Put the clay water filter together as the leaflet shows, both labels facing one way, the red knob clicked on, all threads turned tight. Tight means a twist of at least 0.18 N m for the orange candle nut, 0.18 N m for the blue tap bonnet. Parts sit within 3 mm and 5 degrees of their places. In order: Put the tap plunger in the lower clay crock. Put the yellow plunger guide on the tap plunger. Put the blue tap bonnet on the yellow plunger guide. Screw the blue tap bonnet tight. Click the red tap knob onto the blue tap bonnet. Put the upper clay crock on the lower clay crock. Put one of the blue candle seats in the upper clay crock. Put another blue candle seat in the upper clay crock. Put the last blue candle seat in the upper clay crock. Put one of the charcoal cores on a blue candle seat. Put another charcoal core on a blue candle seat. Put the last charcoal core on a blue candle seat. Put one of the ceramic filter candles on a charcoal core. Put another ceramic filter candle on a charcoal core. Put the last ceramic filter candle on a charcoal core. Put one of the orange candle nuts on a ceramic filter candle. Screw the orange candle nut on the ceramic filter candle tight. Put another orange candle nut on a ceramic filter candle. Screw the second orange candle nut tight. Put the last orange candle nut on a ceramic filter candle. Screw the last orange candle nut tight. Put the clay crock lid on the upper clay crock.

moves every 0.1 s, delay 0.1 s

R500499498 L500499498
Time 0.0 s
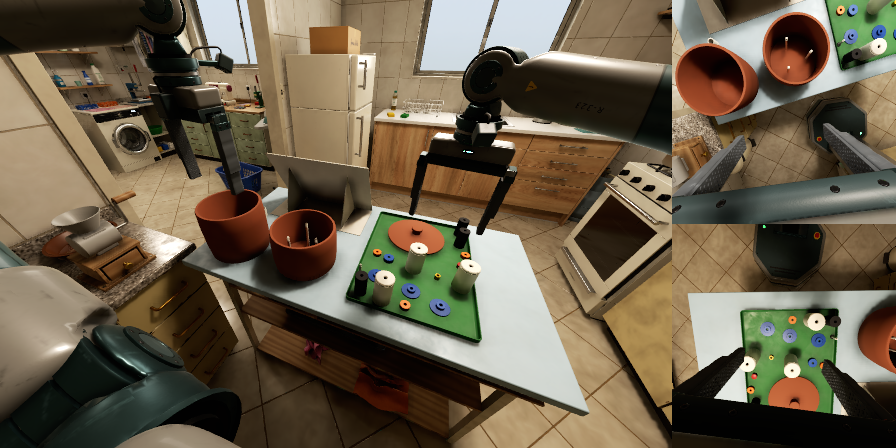C536 R557571350500600500414500552128e607517283 L434551356500600500586500449128e368497304 E531536

R500497498 L500497498
R500492498e498494502 L500492498e501493502
R500484499e499486501 L501484498e501485502
R501476498e499478501 L501476498e502476502
R501469498e498473501 L501469498e503471501
R501466498e497472501 L500466498e503470501
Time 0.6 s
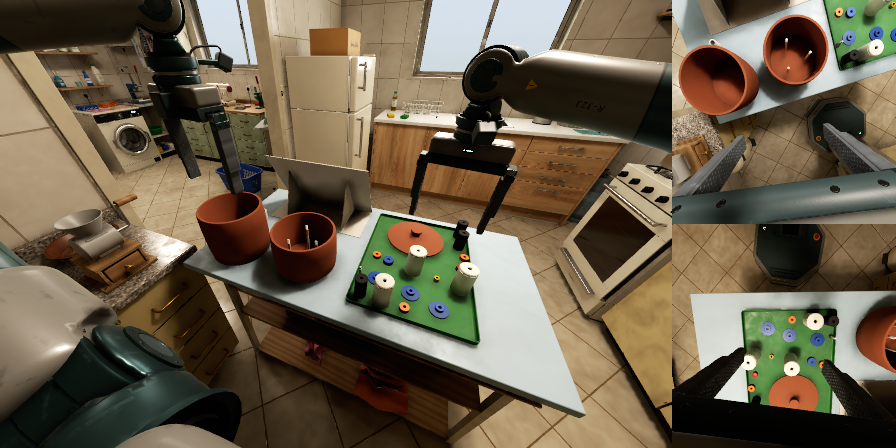C536 R557571350500600500414500552128e607516282 L434551356500600500586500449128e368497304 E531536

R500468498e497473501 L500467498e502471501
R500472498e498475502 L500472498e501473502
R500473499e498474502 L500472499e501473502
R500472499e499474502 L500472499e501473502
R500472499e499474502 L501472498e501473502
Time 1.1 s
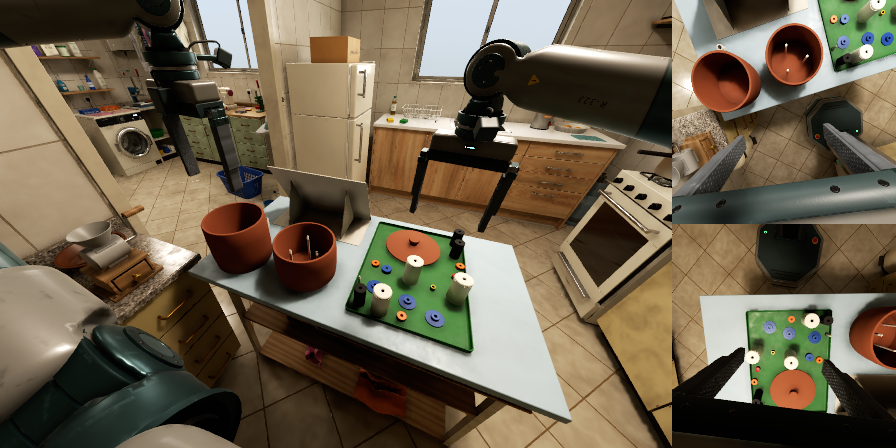C536 R557569350500600500414500552128e607516282 L434549356500600500586500449128e369496304 E531536

R500472498e499474501 L501472498e501472502
R501472498e499474501 L501472498e501473502
R501472498e499474501 L500472498e501473502
R501472498e499474501 L500472498e501473502
R500475498e499476502 L500475498e500474503
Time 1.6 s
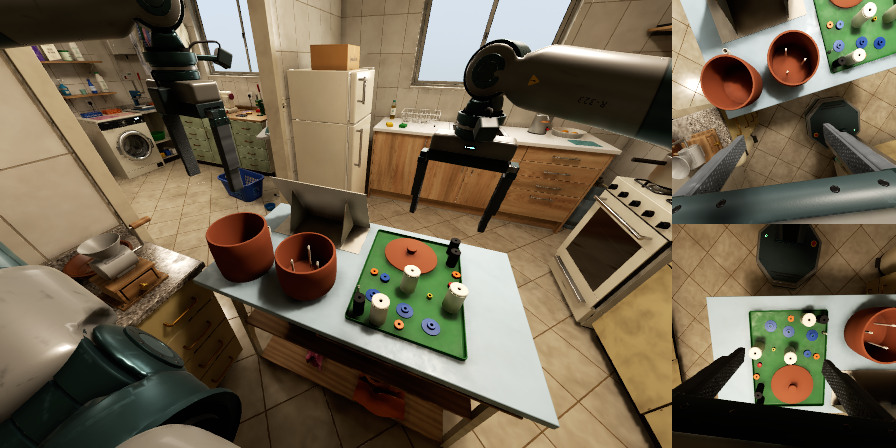C536 R557569350500600500414500552128e607516282 L434549356500600500586500449128e369496304 E531536

R500481498e500479502 L500481498e499478504
L501489498
hold
hold
hold
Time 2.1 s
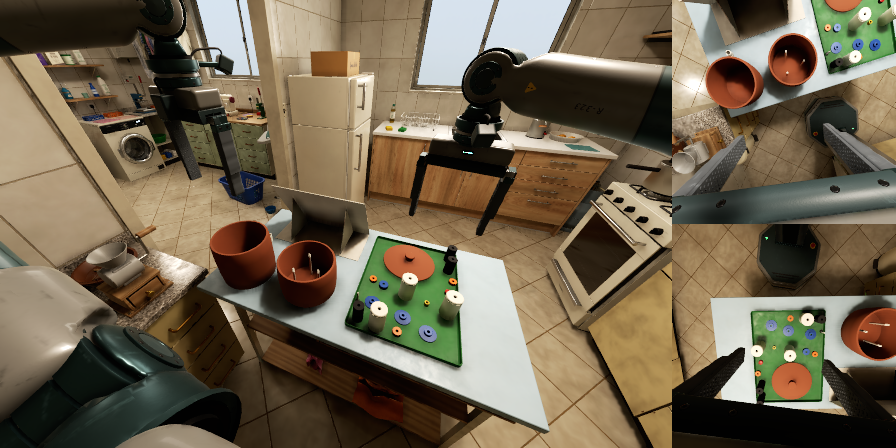C536 R557572350500600500414500552128e607517283 L434552356500600500586500449128e368497304 E531536

hold
L500498498
hold
E508498
E531491
E564482
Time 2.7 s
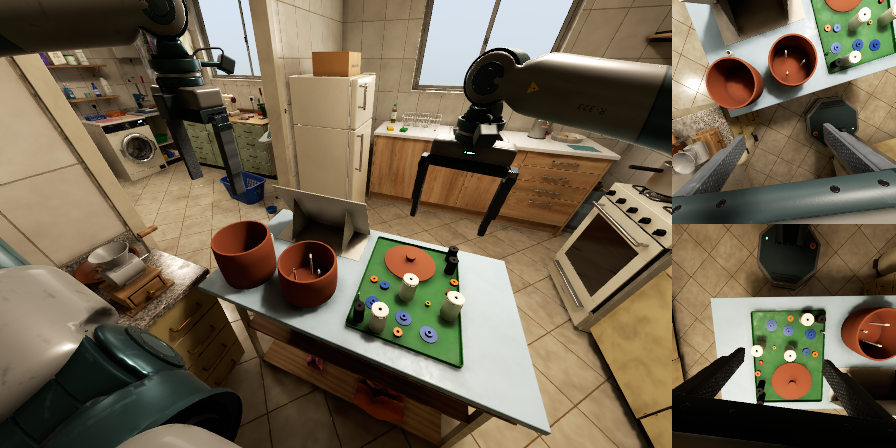C536 R559572349500600500415500553128e608517281 L436552357500600500585500447128e369497306 E532536

E598472
E621465
E629463
E619466
E593473
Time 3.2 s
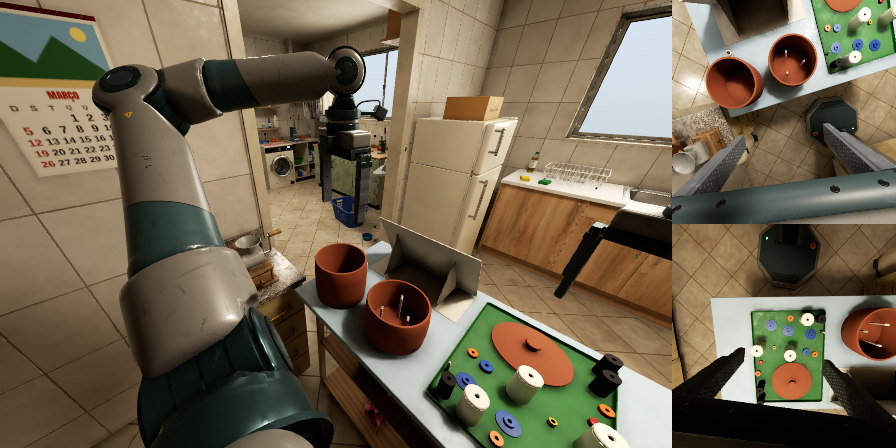C527 R612575300500600500454500589128e620520216 L510555369500600500547500412128e426500358 E562527

E557484
hold
hold
hold
hold
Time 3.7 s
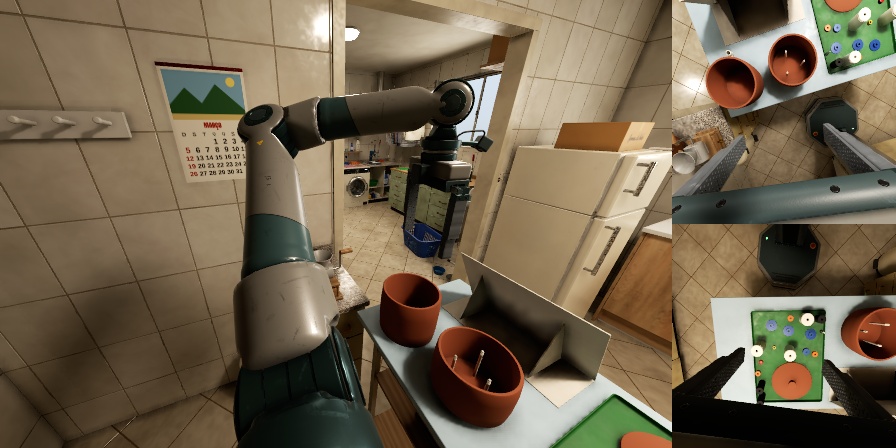C523 R627577267500600500478500598128e613522184 L546557360500600500522500403128e463502372 E577523

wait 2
B500501501
B503505508
B507512519
B512520533
B516529545
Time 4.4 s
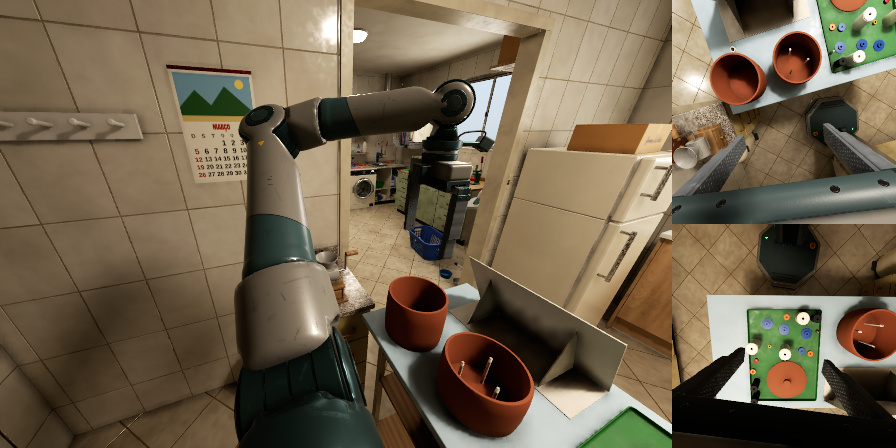C523 R627577268500600500478500598128e612522184 L546556361500600501522501403128e464502373 E577523

B520536556
B523542565
B525546573
B526550577
B526551579
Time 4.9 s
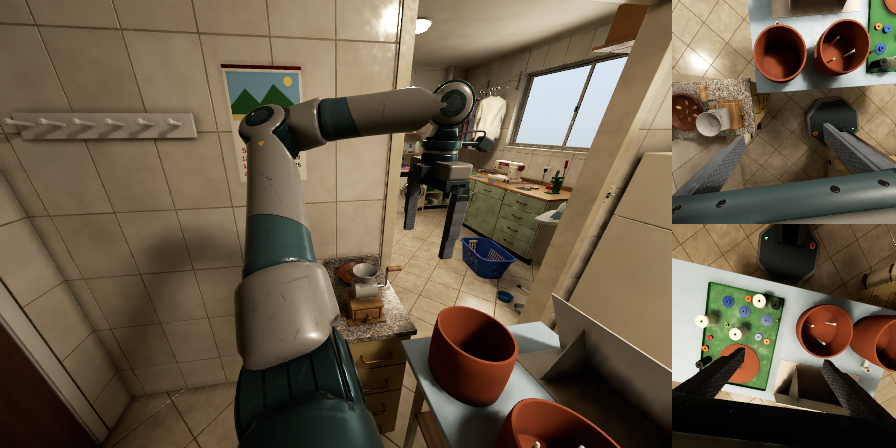C523 R626577268500600500478500598128e610522178 L546557361500600500522500403128e465502370 E577523

B526551579
B526549577
B524546572
B522540565
B519534555
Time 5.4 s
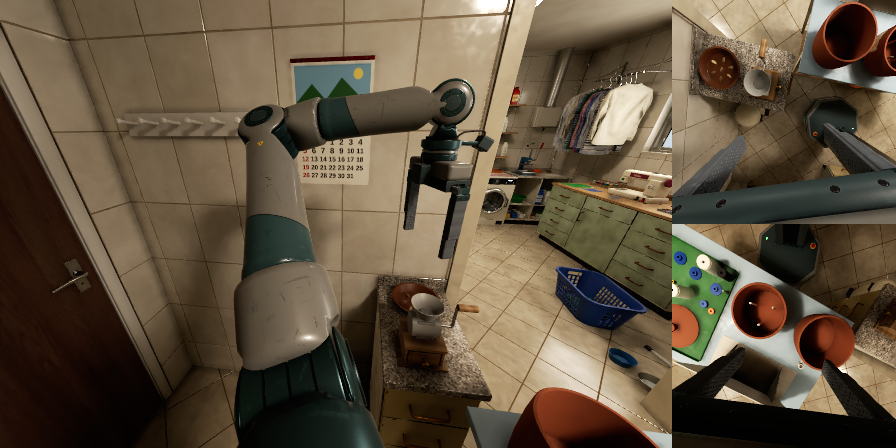C523 R626577267500600499478501598128e610522178 L546557360500600500522500403128e465502369 E577523

B515527544
B511520531
B506511518
hold
hold
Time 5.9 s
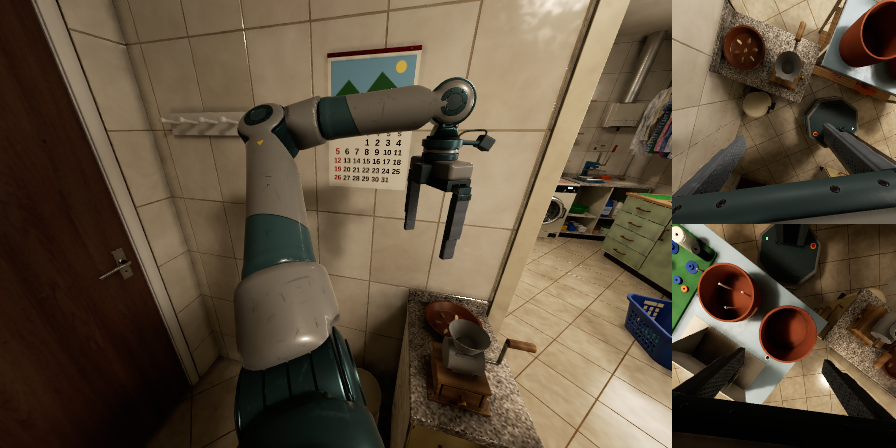C523 R626577266500600499478501598128e613522181 L546557359500600500522500403128e463502370 E577523

hold
hold
hold
hold
hold
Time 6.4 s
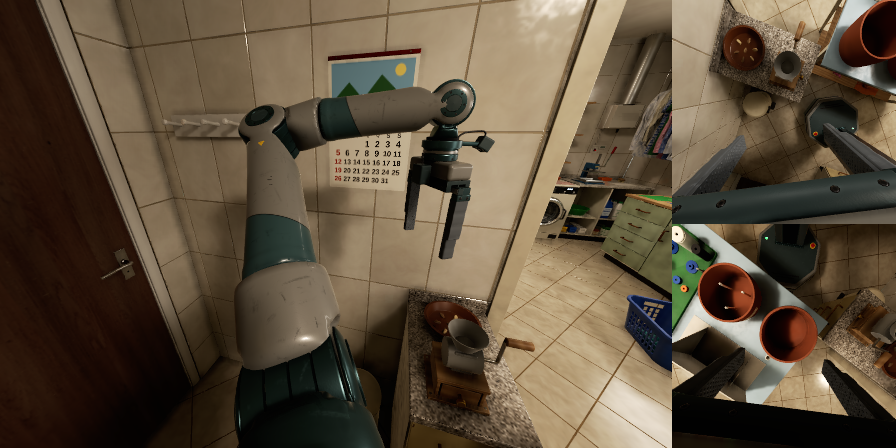C523 R627577267500600500478500598128e613522184 L546557360500600500522500403128e463502372 E577523

hold
hold
E496500
E481503
L499500500 E456508
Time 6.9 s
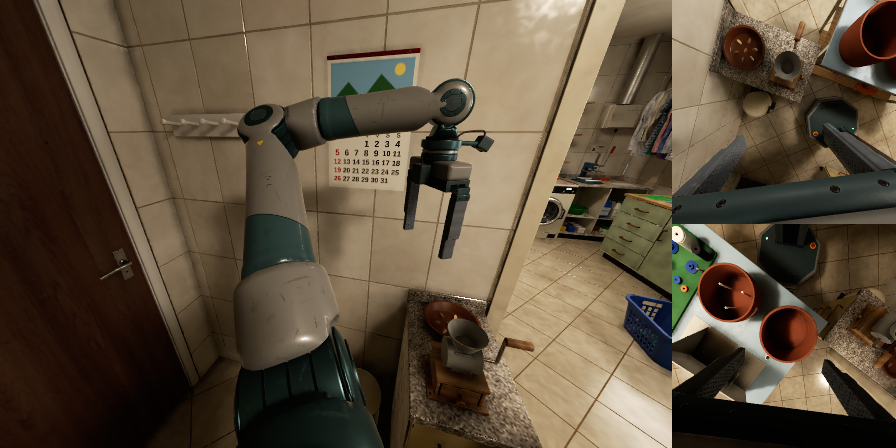C523 R626577268500600500477500597128e613522185 L545557361500600500523500403128e462502372 E577523

E426514
E397519
R499499498 E372524
E351528
E336531
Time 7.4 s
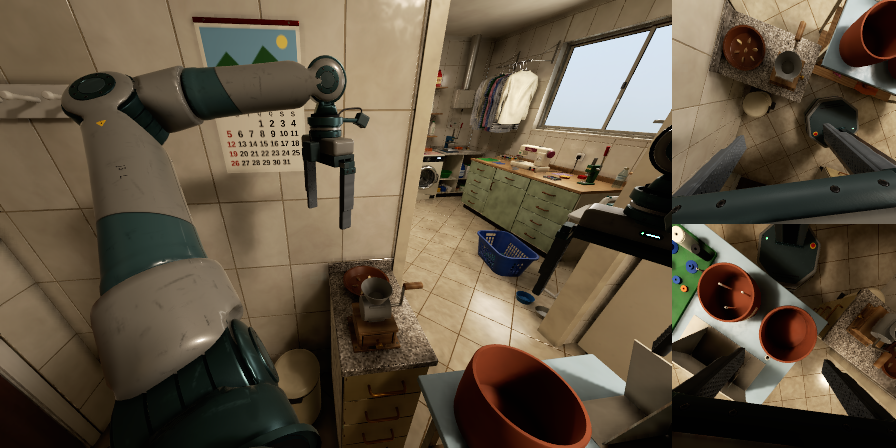C528 R594575322500600500437500577128e619520241 L481555369500600500564500423128e401500341 E551528

E327532
E326532
E332531
E345529
E364525
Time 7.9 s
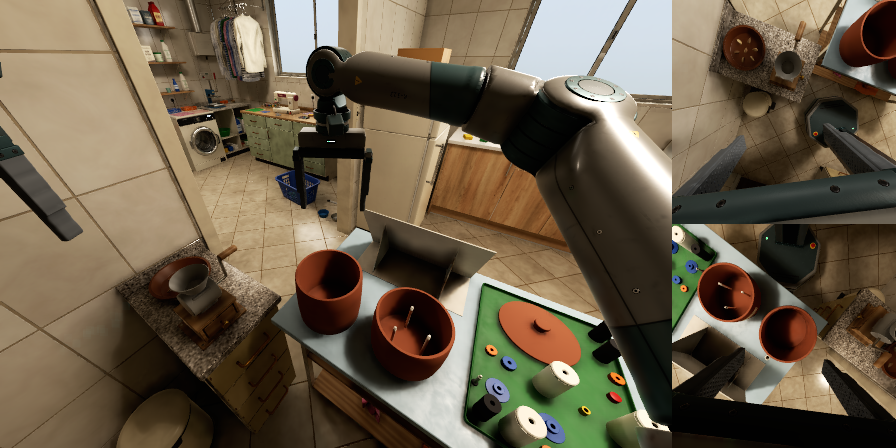C537 R484571364500600500400500499128e562516333 L376551305500600500600500501128e347497226 E499537

E388521
E416515
E448510
hold
hold
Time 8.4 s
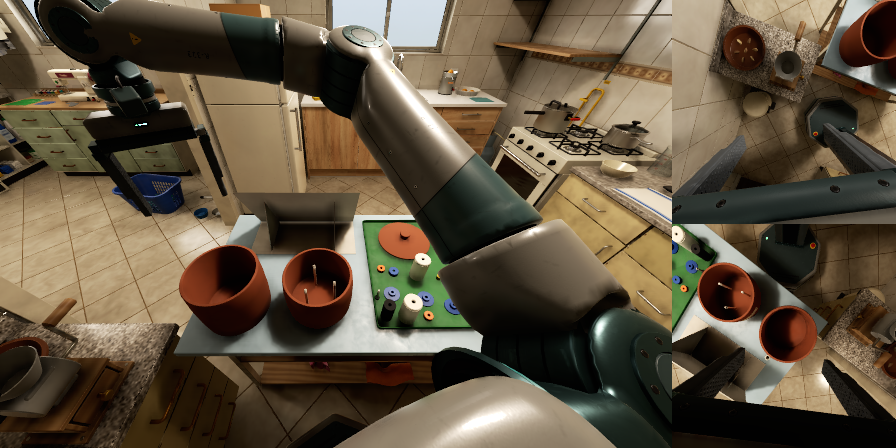C543 R420569342500600500413500451128e503514352 L354549238500600500587500549128e367495154 E470543

hold
hold
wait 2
R508500508500501500500
R515502519500503500500
R526504535500506500500
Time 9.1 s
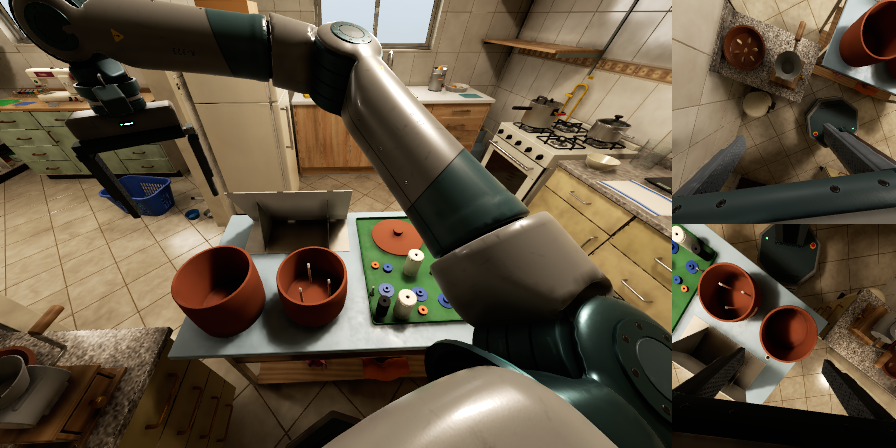C543 R418569341500600500414500450128e501514353 L354549235500600500586500551128e369494152 E469543

R535505548500509500500
R542506557500512500500
R545507562500514500500
R547507564500516500500
R547507565500518500500e539509514
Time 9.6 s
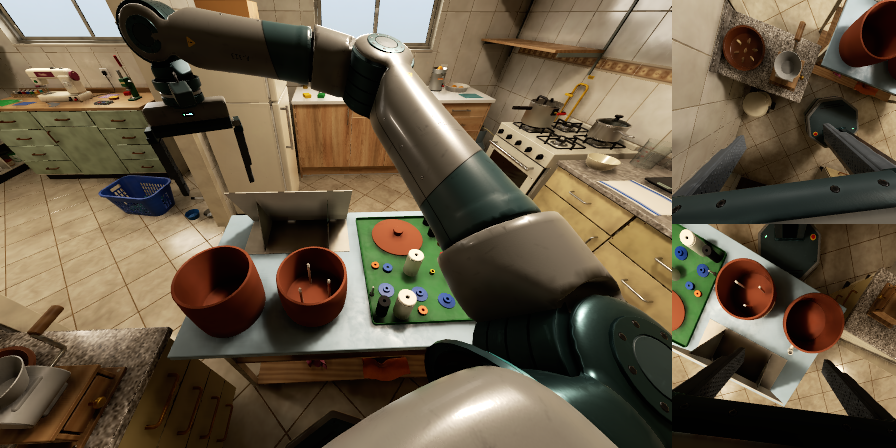C543 R433572362500600500407500463128e515518360 L354549235500600500586500551128e368494152 E469543

R548508565500519500500e538506511
R547508565501519500500e534507509
R548508566501519500500
R547507566501518500500
R548508566501518500500
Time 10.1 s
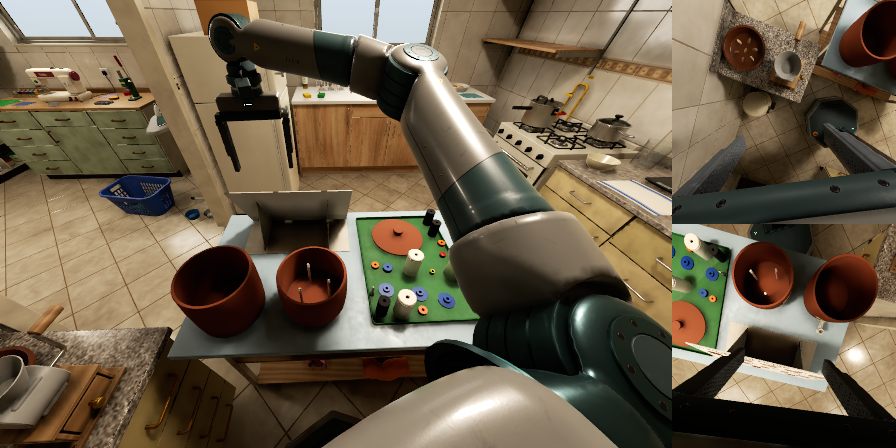C543 R451575389500600499401500489128e531521365 L353549235500600500586500551128e368495152 E469543

R547508565501516500500
R545507561501514500500
R541506556501512500500
R533505544501508500500
R524503532501505500500
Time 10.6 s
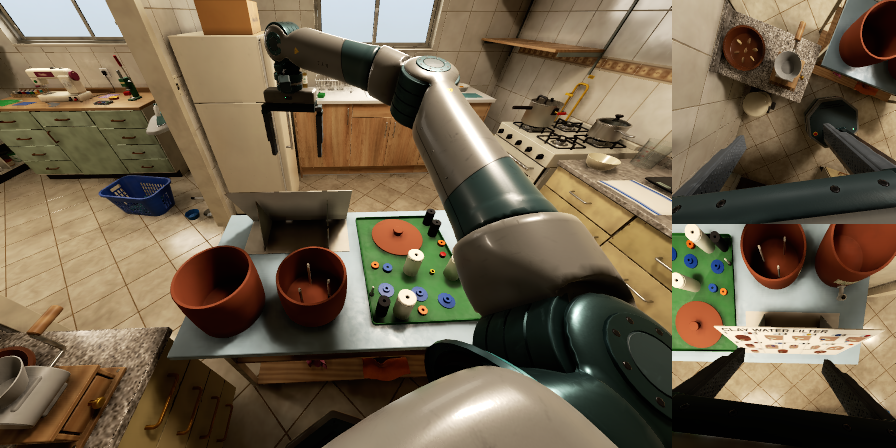C543 R469578415500600499401500510128e538525367 L353549235500600500586500551128e368495151 E469543

R514501518
R507500508
R503499502501501499500
hold
hold
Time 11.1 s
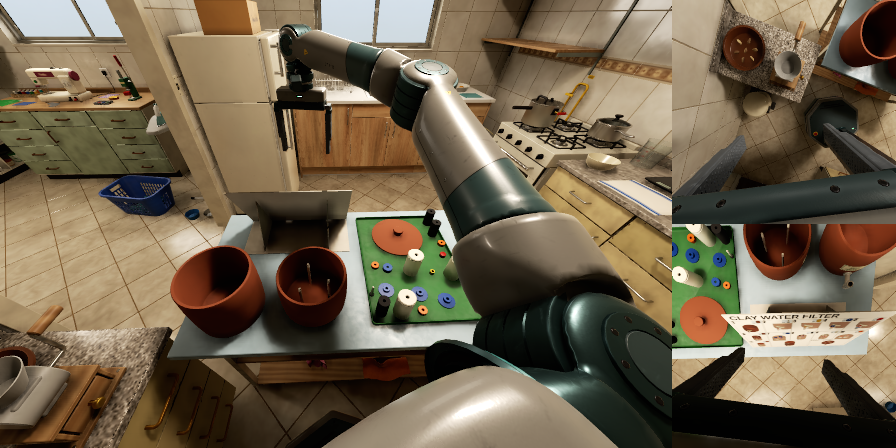C543 R474579422500600500401500514128e538527367 L353549235500600500586500551128e368495151 E469543

R501499499500500500500
hold
R505502495500500501460
R511507487500500500460
R520514474500500500460
R530522460500500500460e554508502
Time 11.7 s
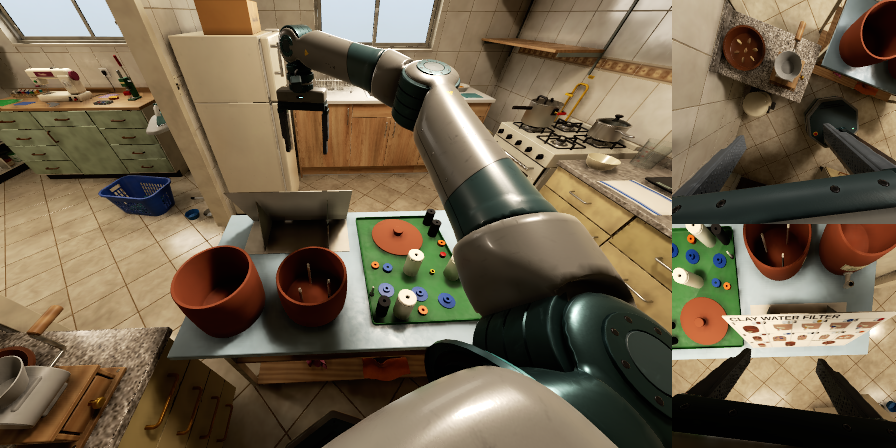C543 R475580420500600500401500514093e541527367 L353549235500600500586500551128e368495151 E469543

R538528449500500501460e568511499
R543532441499500501461e570514496
R545536438e567517493
R545539437
R544543439
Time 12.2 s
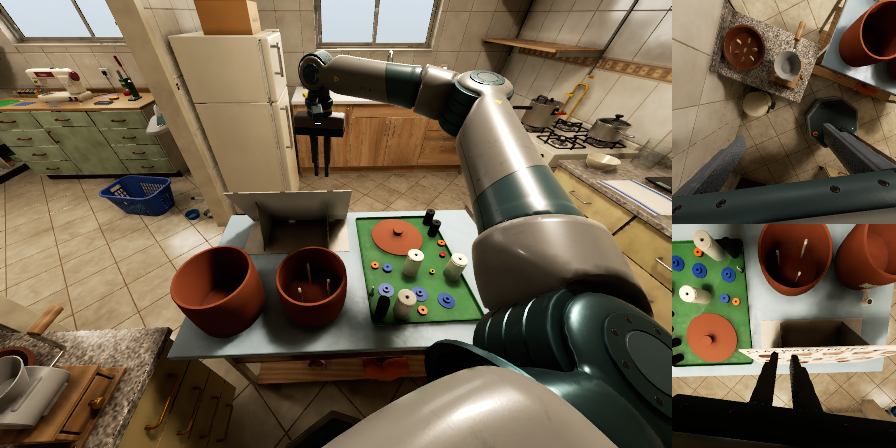C543 R489591401500600501401500514020e567531366 L353549235500600500586500551128e368495152 E469543

R542546440
R541549441
R540551443e543523485
R540552444
R539553445
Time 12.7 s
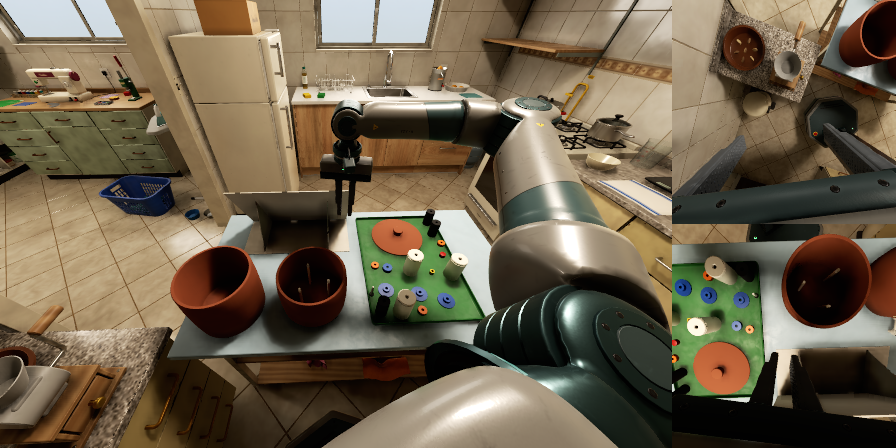C543 R505611377500600501401500514020e589541361 L353549235500600500586500551128e368495152 E469543

R539553445499500500500
R538553446
R536554449
R532556454e522523485
R524553465e514519490
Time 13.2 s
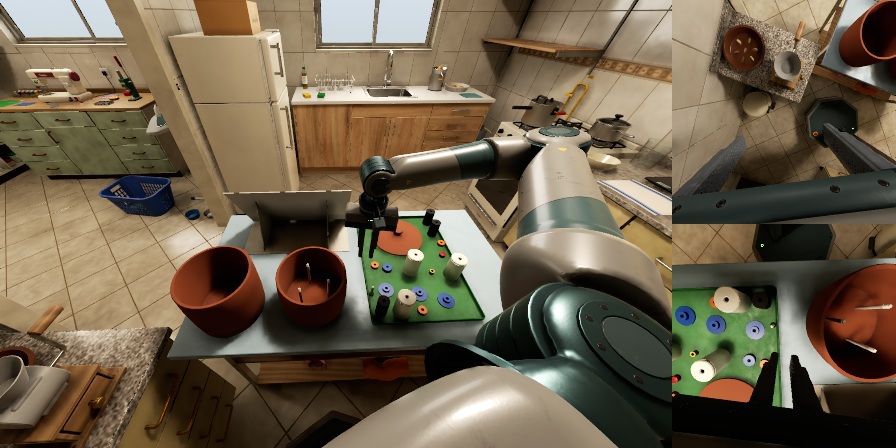C543 R521633355500600500401500514020e605551353 L353549235500600500586500551128e368495152 E469543

R515546477
R508533488
hold
hold
hold
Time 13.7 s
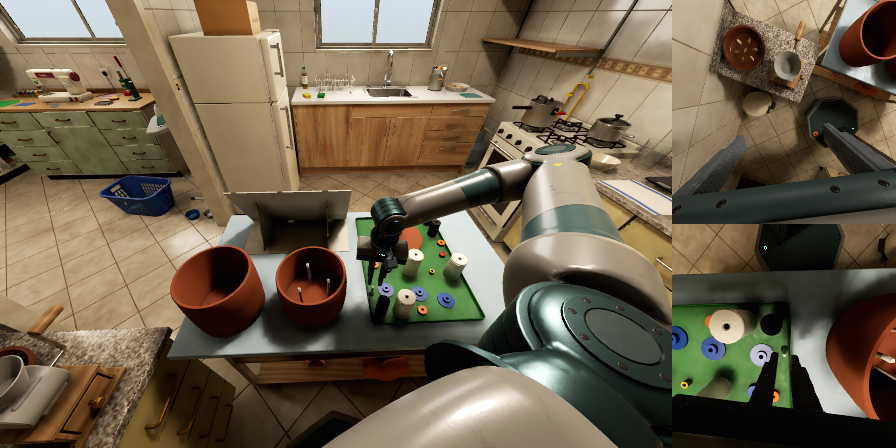C543 R527651345500600500401500514020e608558351 L353549235500600500586500551128e368494152 E469543

hold
hold
hold
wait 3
R500510501
R500521503
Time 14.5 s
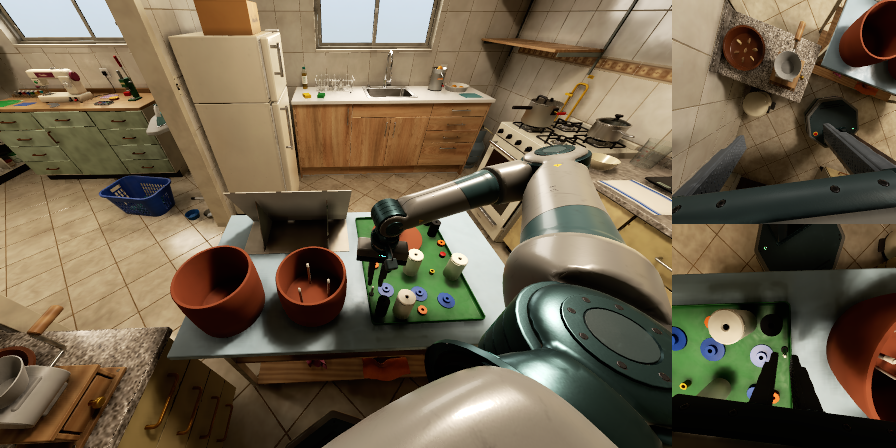C543 R527651345500600500401500514020e608558350 L353549235500600500586500551128e368494152 E469543

R500529503
R500529501
R500523500
R501518499
R501510499
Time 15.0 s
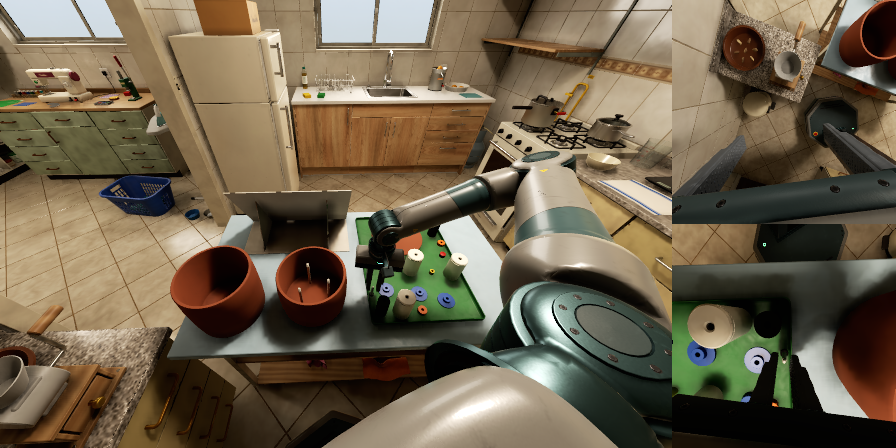C543 R527661346500600500401500514020e606562352 L353549235500600500586500551128e368494152 E469543

hold
hold
hold
R500500499500500500480
hold
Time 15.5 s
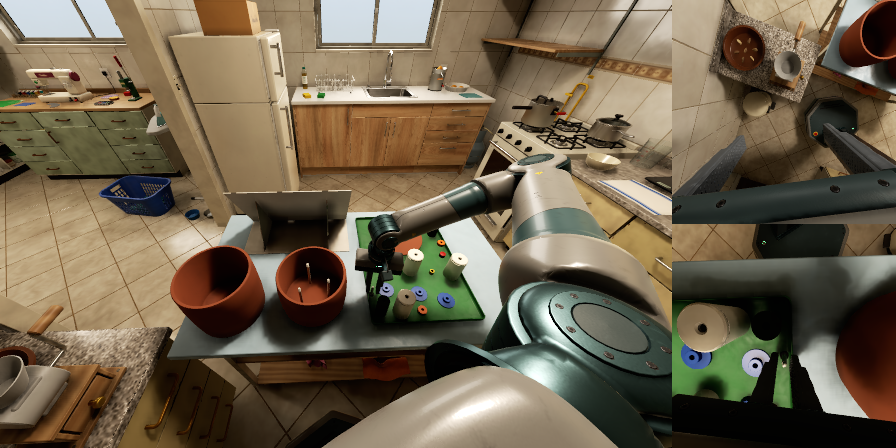C543 R527664347500600500401500514020e606564352 L353549235500600500586500551128e368494152 E469543

hold
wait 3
R501498499
R501490499
R501479499
R501462500
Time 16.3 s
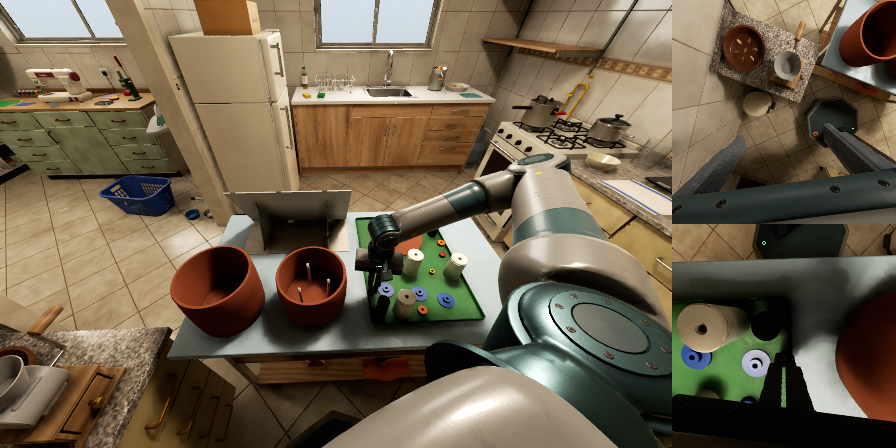C543 R527663346500600500401500514007e606563352 L353549235500600500586500551128e368494152 E469543

R500446500e508477496
R496431501e506470498
R490423502
R473426506
R455436511
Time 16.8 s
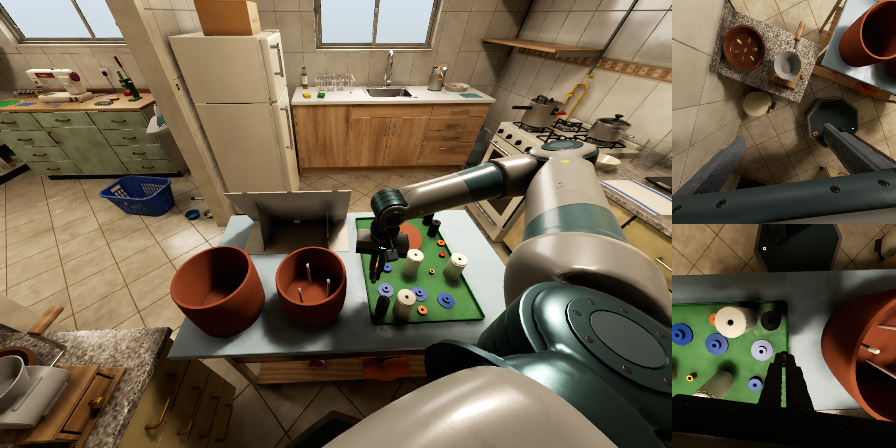C543 R526642347499600500401499514007e609554350 L353549235500600500586500551128e367495152 E469543

R436453516
R424468519e422480538
R418482520e416484535
R416491521e415488528
R416496521
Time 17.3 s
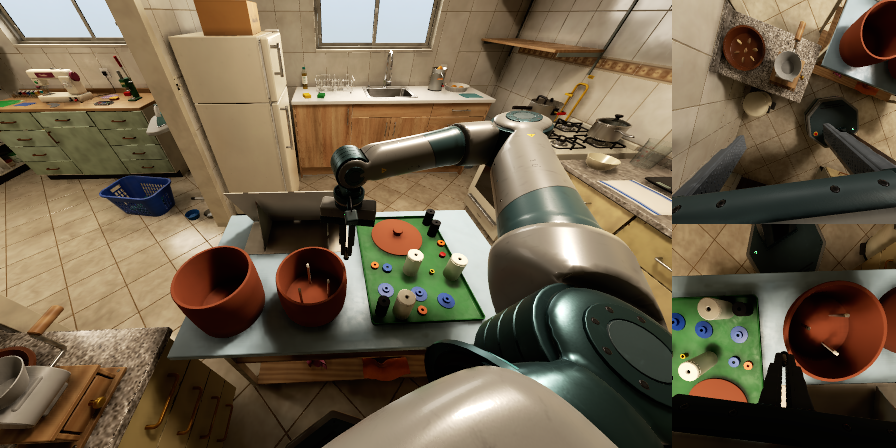C543 R501623354501600499401501514007e585545363 L353549235500600500586500551128e368495152 E469543

R417499521
R416499521
R416501521
R416504522
R416506522
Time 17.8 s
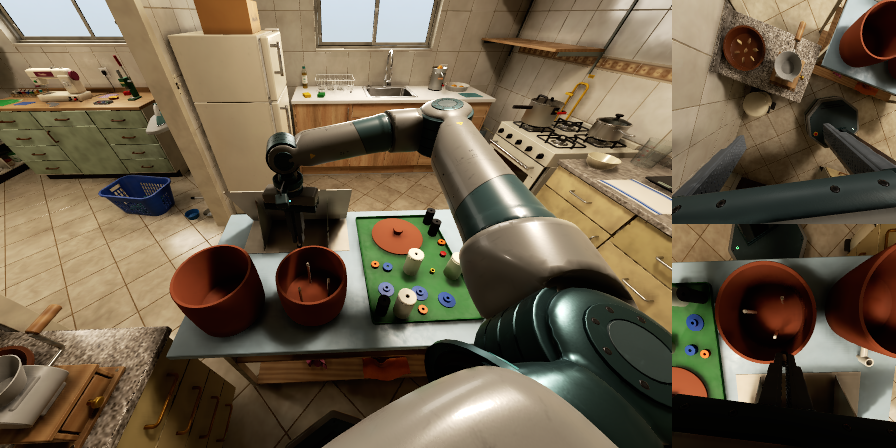C543 R467620363501600499401501514007e550543370 L353548235500600500586500551128e368494152 E469543

R417508522e417507490
R417511522
R418514522
R421520522
R436534518
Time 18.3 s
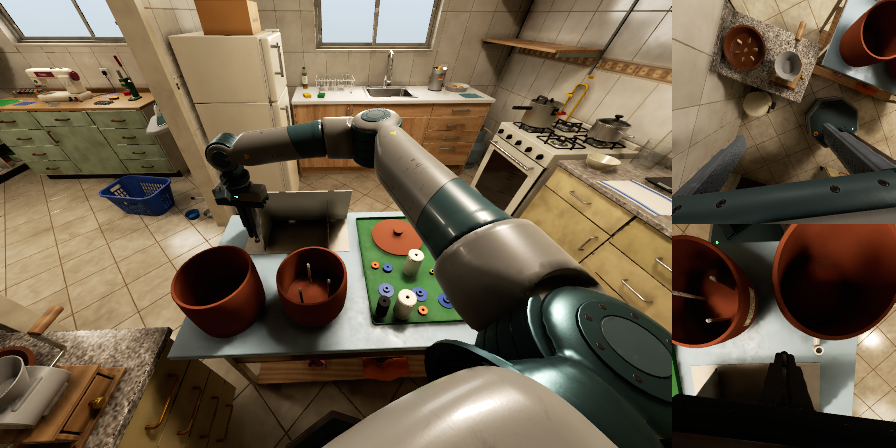C543 R432625372501600498401501514007e516547366 L354549235500600500586500551128e368495152 E469543

R454546514
R475549508
R490541505
R499525503
hold
